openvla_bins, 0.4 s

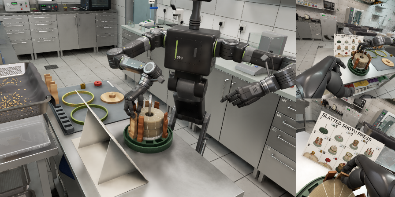R -63 75 1136, -1 97 23, -86 10 -50, 6, tips 14 34 125, 23 55 126, 5 56 125, -10 43 56, -22 41 51. L 344 -1 1040, -43 35 83, 83 -21 52, 43, tips 15 -7 124, 15 -86 125, 6 -44 74, -10 -40 66, -22 -39 59. Base. Camera 741, 5 -89 -45

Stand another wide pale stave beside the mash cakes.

126 108 120 128 131 129 41 128 123 128 128 135 128 128 134 128 128 128 129 128 128 128 128 128 128 128 128 128 113 128 128 128 128 128 128 128 128 128 128 128 128 128 128 128 128 128 128
